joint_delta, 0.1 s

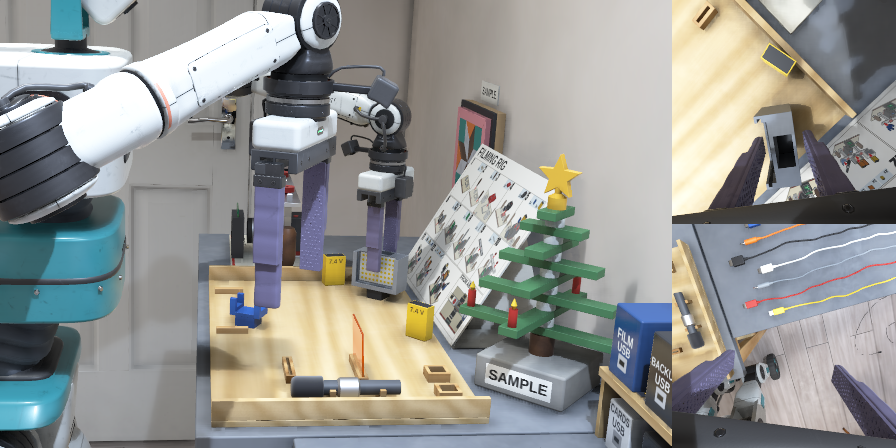R joints 133 82 -105 117 -71 112 -117, 330 -389 253, 0 0 -100, -42 -91 0, 128. L joints 100 37 -113 70 -76 77 -9, 572 283 75, 0 0 -100, 63 78 0, 50. Torso joints 382. Base. Camera 219 -1315 535, 16 96 -24, 99 -15 5

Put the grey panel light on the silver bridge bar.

L500500500500500500500464 B500500500
